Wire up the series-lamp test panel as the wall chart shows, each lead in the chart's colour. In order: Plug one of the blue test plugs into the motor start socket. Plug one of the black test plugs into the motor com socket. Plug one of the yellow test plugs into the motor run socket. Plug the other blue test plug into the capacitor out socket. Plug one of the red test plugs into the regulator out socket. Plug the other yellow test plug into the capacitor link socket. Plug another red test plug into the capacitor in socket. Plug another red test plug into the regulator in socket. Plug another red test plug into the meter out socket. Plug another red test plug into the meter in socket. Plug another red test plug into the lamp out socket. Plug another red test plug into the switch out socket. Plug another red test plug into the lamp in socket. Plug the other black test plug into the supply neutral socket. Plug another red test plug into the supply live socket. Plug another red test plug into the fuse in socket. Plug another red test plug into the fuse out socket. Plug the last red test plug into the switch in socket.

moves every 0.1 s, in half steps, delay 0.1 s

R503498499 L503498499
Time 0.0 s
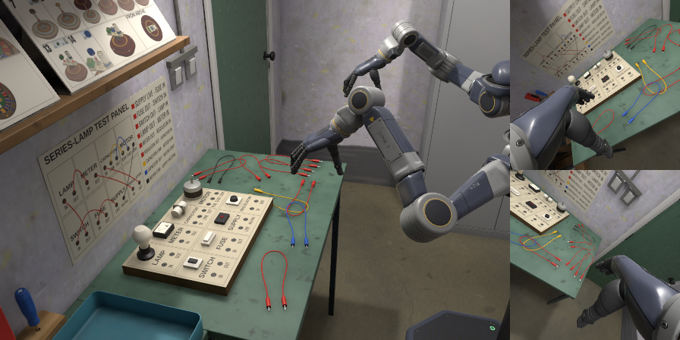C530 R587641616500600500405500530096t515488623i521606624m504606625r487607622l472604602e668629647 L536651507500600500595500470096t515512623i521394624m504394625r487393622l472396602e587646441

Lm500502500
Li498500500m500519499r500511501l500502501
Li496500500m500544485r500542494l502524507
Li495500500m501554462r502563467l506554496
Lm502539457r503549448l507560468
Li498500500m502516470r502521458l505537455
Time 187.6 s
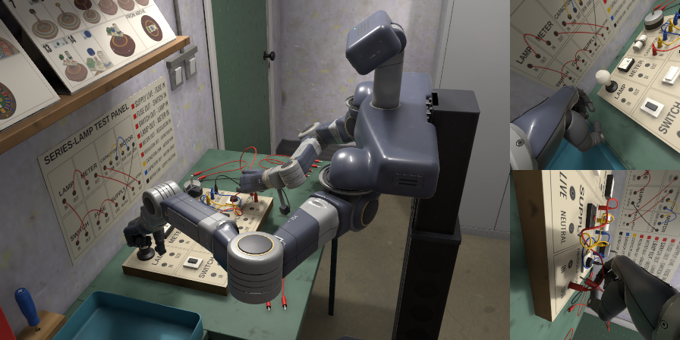C530 R486702564491556582401499489000t516536605i519557607m507544563r490542556l478542551e542675598 L428681466500600500574500432010t518471606i518435608m506457574r490459566l478461559e496627387

R498524478
R500520485
hold
R500510494
hold
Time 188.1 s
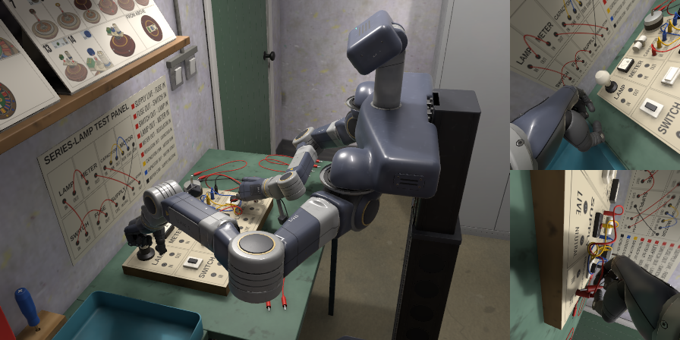C530 R486705562491554584400499490000t509537604i519555607m507545563r490543556l478542551e539676595 L428681466500600500574500432010t518471606i518435608m506457574r490459566l478461559e496627387

Rt510515493i503487491
R498506493
R495502490
R492498488
R491500486
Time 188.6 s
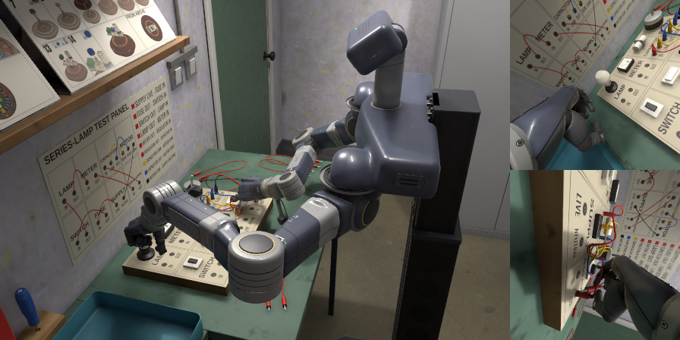C530 R485704561492555583400500490000t509536605i519554607m507545563r490543556l478542551e538677595 L428681466500600500574500432010t518471606i518435608m506457574r490459566l478461559e496627387

R491504484
R492510486
R494512489
R498508495500500500500
R500504500
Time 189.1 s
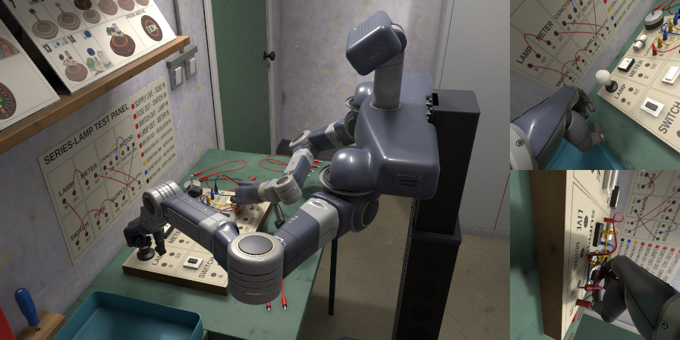C530 R483706558491554584400500490000t511536605i519555607m507545563r490543556l478542551e536678592 L428681465500600500574500433010t518471606i518435608m506457574r490459566l478461559e496627387

hold
hold
R500498500
R499494502
R495496502
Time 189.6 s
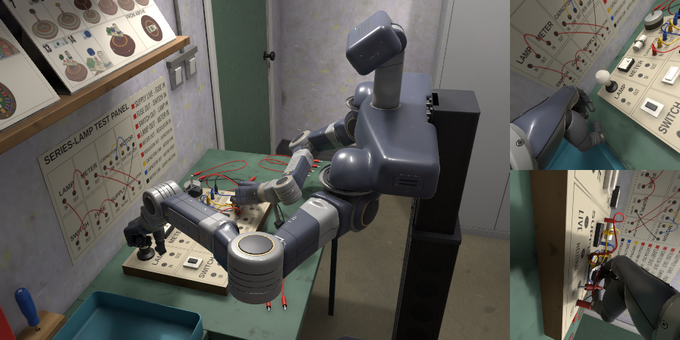C530 R483706558491554584401500490000t512536606i519555607m507545563r490543556l478542551e536678592 L428681466500600500574500433010t518471606i518435608m506457574r490459566l478461559e496627387

R495498502
R498502499
R501506498
R504506495
R505504493
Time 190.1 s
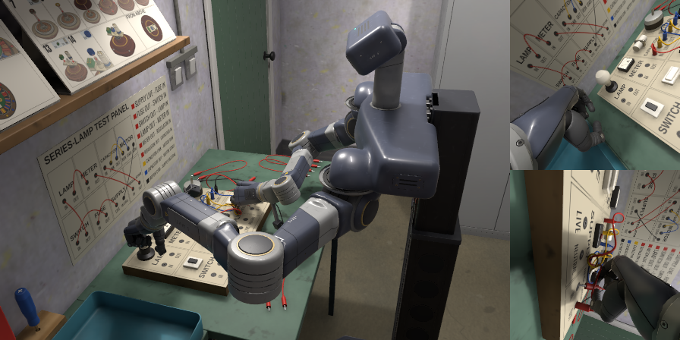C530 R482706558491554584401500490000t513536606i519555607m507545563r490543556l478542551e536678591 L428681466500600500574500433010t518471606i518435608m506457574r490459566l478461559e496627387

R504508495
R505510498
hold
hold
hold
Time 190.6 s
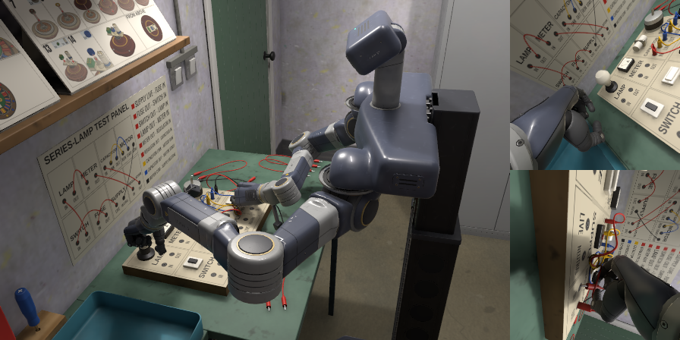C530 R482707557491554583400499490000t512536605i519555607m507545563r490543556l478542551e536678591 L428681466500600500574500432010t518471606i518435608m506457574r490459566l478461559e496627387

R507504494t507514493i502487493
R510504491t507512494i502489494
R513502490496498499500t507511495
R513500490492498499500i500490494
R513498490489500500500t507510496i499491495
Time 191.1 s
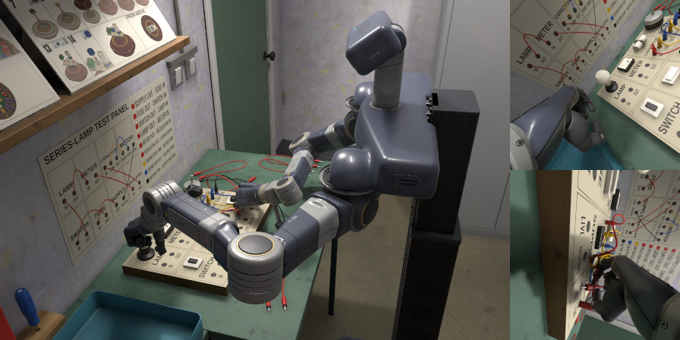C530 R484707556491557582401500489000t512537606i523554608m507545563r490543556l478542551e537679591 L428681466500600500574500432010t518471606i518435608m506457574r490459566l478461559e496627387

R513498490486500499500
R513500490480500496500t506509496i497492495
R513500490477500498500
R510500491486500499500i499491494
hold
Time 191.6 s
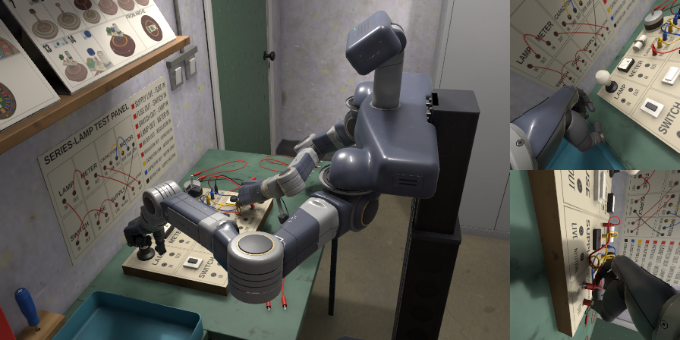C530 R486707554492569572401500490000t512536606i518556609m507545563r490543556l478542551e541681592 L428681466500600500574500432010t518471606i518435608m506457574r490459566l478461559e496627387

hold
R501500496i502490494
R501500498t506506497i501495496m500499502r500499502l500499501
Rt506499500i500503498m500498507r500499504l501498505
Rt505494501i499508499m500500508r500497507l501499506
